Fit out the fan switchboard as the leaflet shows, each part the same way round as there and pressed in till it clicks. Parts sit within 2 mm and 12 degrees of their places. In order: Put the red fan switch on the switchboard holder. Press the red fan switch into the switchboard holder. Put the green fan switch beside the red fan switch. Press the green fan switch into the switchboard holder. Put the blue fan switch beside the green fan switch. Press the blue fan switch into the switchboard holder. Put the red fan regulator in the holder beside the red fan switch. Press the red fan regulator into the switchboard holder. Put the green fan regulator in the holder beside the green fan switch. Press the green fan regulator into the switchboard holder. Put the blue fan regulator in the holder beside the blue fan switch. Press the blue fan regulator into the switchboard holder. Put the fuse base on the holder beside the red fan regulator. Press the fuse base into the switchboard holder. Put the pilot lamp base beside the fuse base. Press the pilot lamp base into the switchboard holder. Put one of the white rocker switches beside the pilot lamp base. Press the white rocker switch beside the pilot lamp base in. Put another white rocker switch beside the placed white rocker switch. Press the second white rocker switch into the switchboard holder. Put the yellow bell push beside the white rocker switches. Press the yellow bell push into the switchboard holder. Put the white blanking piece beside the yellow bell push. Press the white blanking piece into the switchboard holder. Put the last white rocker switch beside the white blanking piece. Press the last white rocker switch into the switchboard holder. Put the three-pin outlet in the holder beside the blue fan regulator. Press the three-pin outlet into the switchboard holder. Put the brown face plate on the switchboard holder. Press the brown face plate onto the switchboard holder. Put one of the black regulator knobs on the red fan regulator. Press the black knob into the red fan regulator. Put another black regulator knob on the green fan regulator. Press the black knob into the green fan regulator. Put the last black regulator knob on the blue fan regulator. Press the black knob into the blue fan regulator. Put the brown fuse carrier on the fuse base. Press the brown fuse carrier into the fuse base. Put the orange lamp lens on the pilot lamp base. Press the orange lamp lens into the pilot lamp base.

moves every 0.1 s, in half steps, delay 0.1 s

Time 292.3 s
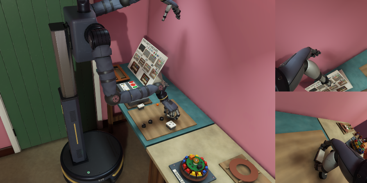C534 R568753548500600500587500451054t515513624i524581625m507582625r490540566l479539559e475697521 L564618638500600500408500460096t515512623i521394624m504394625r487393622l472396602e487601679

Rt501518497i499492499m499492498r500500498l500500498
Rt500503500i500495500m500495500r499500500l500499500
Rt499498501i500499501m500496501r500500501l500500501
Rt500511498i500494499m500495499r500500499l501500500
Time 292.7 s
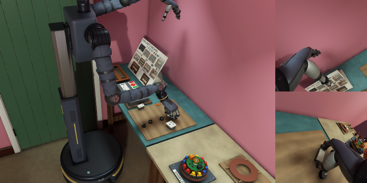C534 R568753548500600500587500451039t516521624i523576625m506576624r490540565l479539558e475697521 L564618638500600500408500460096t515512623i521394624m504394625r487393622l472396602e487601679

Rt503531491i499488497m499489496r500500497l500500498
Rt505543483i498481495m499483493
R500492500t504539484i498481495r500500497l500500497
R500476500t504540484i498477494m500479493r500500497
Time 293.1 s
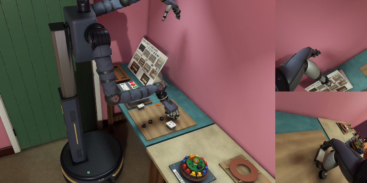C534 R568753548500600500587500451036t516523624i524574625m506574625r490540563l479539558e475697521 L564618638500600500408500460096t515512623i521394624m504394625r487393622l472396602e487601679

R499458498l501501498
R499446498t504538485i498478495m499480494r500500497l501501498
R484444514498494501500t504534487i498481495m499483494l501501498
R458450537496482500500t503530490i498485497m499485495r500501497l500500498e485496481
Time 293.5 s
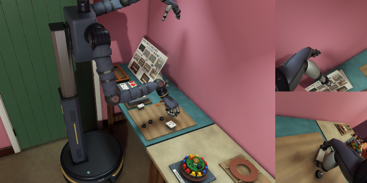C534 R568745548500600500587500451036t515523624i524574625m507574625r490540560l479540555e475697520 L564618638500600500408500460096t515512623i521394624m504394625r487393622l472396602e487601679

R432462558493472499500t502526492i498487497m500487496l500500498e470498478
R417472569490466498500t502523494i498488498m499488497r500501498e462502484
R409482575490466498500t502521495m499489497l500501498e460504490
R408492577490466498500t502520495i499489498m500490497r500501499e460502494
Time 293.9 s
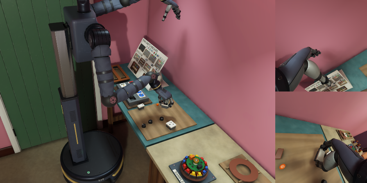C534 R555736559502600495595497468037t515523624i524574625m506574625r490541558l479540552e469697516 L564618638500600500408500460096t515512623i521394624m504394625r487393622l472396602e487601679

R410500576491466495500t502521495e462502498
R408502577491464495500t502524493i499488497m500489496r499501499l500501500
R407502575491464495500t503528491i499485497m499486496r499501499l500501500
R407500575493466494500t503531490i498484496m499486495
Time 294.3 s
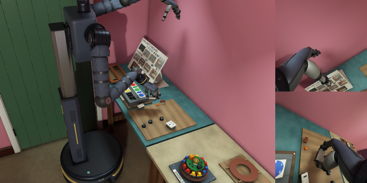C534 R534735575507599489600492494037t515522624i524574625m507574625r490542556l478541551e461697515 L564618638500600500408500460096t515512623i521394624m504394625r487393622l472396602e487601679

R407502575493466494500t503533489i498483496m499484495e470504511
R407504575493466494500r500501500e475504513
R409508575493466494500e474504516
R409516575495466494500t503531489i499484496m500485495e473504519
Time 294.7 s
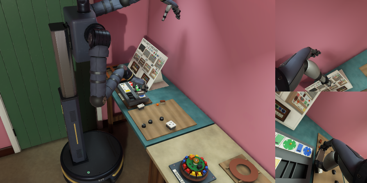C534 R514735592516598486597487521036t515523624i523574625m506574625r490543556l478542551e454698518 L564618638500600500408500460096t515512623i521394624m504394625r487393622l472396602e487601679

R419518563495470494500t503529491i499485497m500486496e479504516
R440516547498476495500t503528491m500487496
R465518529499486498500
R485524511500494500500t502527492i499486497
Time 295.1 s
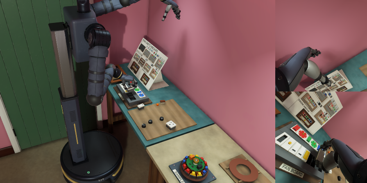C534 R498738605524596486589484542036t516523624i524574625m506574625r490543556l478542551e449699522 L564618638500600500408500460096t515512623i521394624m504394625r487393622l472396602e487601679

R498522501t502526492
Rm500488496
R500502500t502525492i498487497
hold
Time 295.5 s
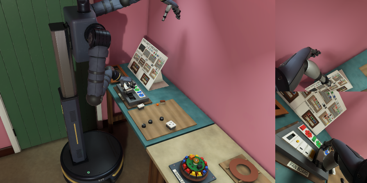C534 R496742607524596487588484544036t516523624i524574625m506574625r490543556l478542551e449699522 L564618638500600500408500460096t515512623i521394624m504394625r487393622l472396602e487601679

Rt502525493
R500500500t502526492i499486497m500487496
R500502500t502528492
R502508499
R502514499
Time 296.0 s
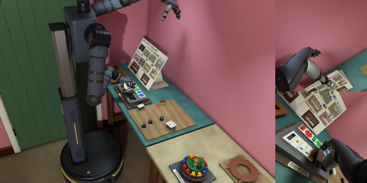C534 R496743607524596487588484544036t515523624i524574625m507574625r490543556l478542551e449699522 L564618638500600500408500460096t515512623i521394624m504394625r487393622l472396602e487601679

R498512501
R495506502t502526492m499487496
R491500504
R492500502501500502500
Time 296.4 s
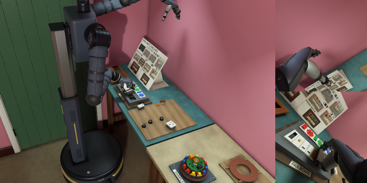C534 R495745607524596487588484544036t515523624i524574625m506574625r490543556l478542551e448699522 L564618638500600500408500460096t515512623i521394624m504394625r487393622l472396602e487601679

R497504499508502512500
R505508496514502522500
R508510494518502525500
R510510493518502525500
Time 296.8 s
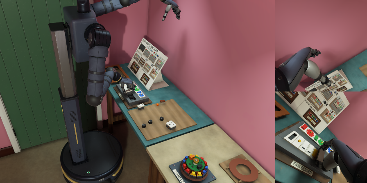C534 R495746607514599493590490542036t514523624i523574625m506574625r490543556l478542551e449699521 L564618637500600500408500460096t515512623i521394624m504394625r487393622l472396602e487601679

R507506497513500518500
R505504498507500510500t504527492
hold
hold
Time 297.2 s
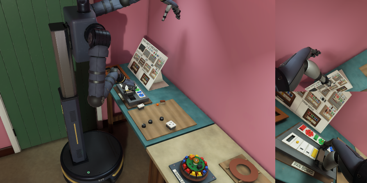C534 R496747606503600501591497541036t515523624i524574625m506574625r490543556l478542551e452698517 L564618637500600500408500460096t515512623i521394624m504394625r487393622l472396602e487601679

hold
Rt502514497i499493499m500493498
R502500499t500501500i500499500m500499500
Rt500499500i500502500m500501500
Rt500498500i500503500m500503500
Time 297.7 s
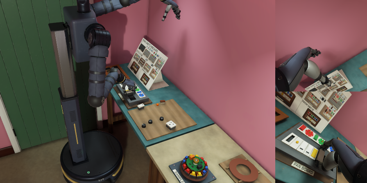C534 R496747606502600502591497541039t515521624i524574625m506575625r490543556l478542551e452698516 L564618638500600500408500460096t515512623i521394624m504394625r487393622l472396602e487601679

R500500500t500497500i500504500m500504500
R500496500t500494500i500504500m500506500r500499502l500499501
R500488500t500494500i500502500m500502500r500500504l501498505
R500480500t500496500r500499504l500499503
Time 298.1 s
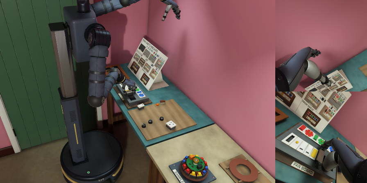C534 R496746606503600501591497541048t515516624i524579625m506580625r490543557l478541552e452698517 L564618638500600500408500460096t515512623i521394624m504394625r487393622l472396602e487601679

R501474502497500503500t500499500l501499505e512502503
R501476502496500506500r500497504l501499504e516504506
R503484501r500498505e508502503
Rr500498503l500499502e500502500
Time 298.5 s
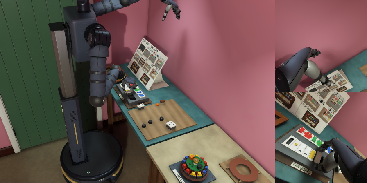C534 R496741606500600500591500541050t515514624i524579625m506579625r490540562l479539558e454698517 L564618638500600500408500460096t515512623i521394624m504394625r487393622l472396602e487601679

Rr500500502l500500501
Rl500500501
Rr500501501
hold
Rt500509500i500492500m500492500r500500501
Rt500505500i500498500m500498500
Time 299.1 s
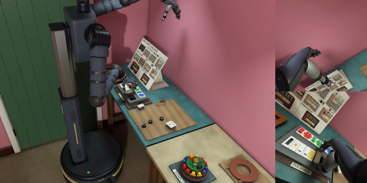C534 R497741606500600500591500541050t515514624i524579625m506579625r490540566l478539559e454698518 L564618638500600500408500460096t515512623i521394624m504394625r487393622l472396602e487601679

Rt501518497i499492499m500492498r500500498l501500498
Rt500504500i500495500m500495500r500501500l501500500
Rt500502500i500496500m500496500r500500501
Rt500498501i501497500m500497501r500500501l500500501
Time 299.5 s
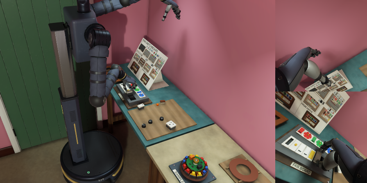C534 R497741606500600500591500541029t515527623i523571625m506571624r490540565l479539559e454698518 L564618638500600500408500460096t515512623i521394624m504394625r487393622l472396602e487601679

Rt501512498i500494499m500495499r500500499l500500499
Rt500501500i500498500m500498500r499500500l500500501
Rt501510498i499495499m500495499r500500499l500500499
Rt499494501i500502501m500502501r500500501l500500501
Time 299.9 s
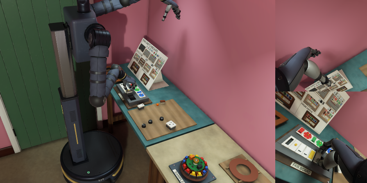C534 R497741606500600500591500541020t516531623i524566625m506567624r490540565l479539559e454698518 L564618638500600500408500460096t515512623i521394624m504394625r487393622l472396602e487601679

R500502500m500502501
hold
R500502500
R500506500
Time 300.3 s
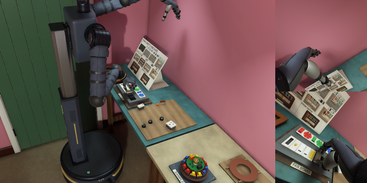C534 R497741606500600500591500541027t515526624i523568626m506568625r490540566l479539560e454698518 L564618638500600500408500460096t515512623i521394624m504394625r487393622l472396602e487601679

R500512500
R497520499
R499526498
R499526498
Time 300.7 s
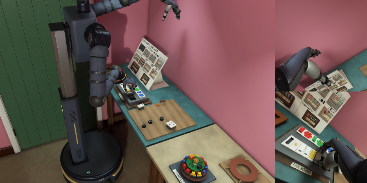C534 R497743606500600500591500541028t515526624i523568626m506568625r490540566l479539560e454698517 L564618638500600500408500460096t515512623i521394624m504394625r487393622l472396602e487601679

R499528498
R499532498t501500501
R497528499i501502500
R497528497
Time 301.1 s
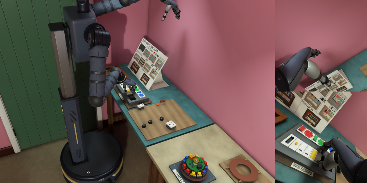C534 R497745607501600501591498541028t514523624i523566625m506566624r490540566l479539560e453698518 L564618637500600500408500460096t515512623i521394624m504394625r487393622l472396602e487601679

Rt502502500i501504501m501503501
Rt502502500m501503502
Rt502503500m501504502 L504502505
R497518497t503493500i501514501m501514502
R497502497t503487500i501521501m500521502
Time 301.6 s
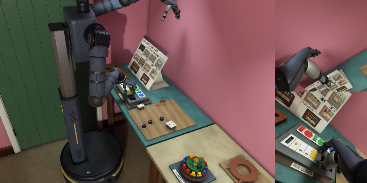C534 R497745606501600501591498541028t514524625i523566624m506567624r490540566l479539560e453698518 L564618637500600500408500460096t515512623i521394624m504394625r487393622l472396602e487601679

R497484499t503484499i501523500m500522501
R503466501t500491500i500510500
R511458482500496500500t498499500i499497500m500499499 L499498498
R530460449500492500500i499493500m500493499e536476444
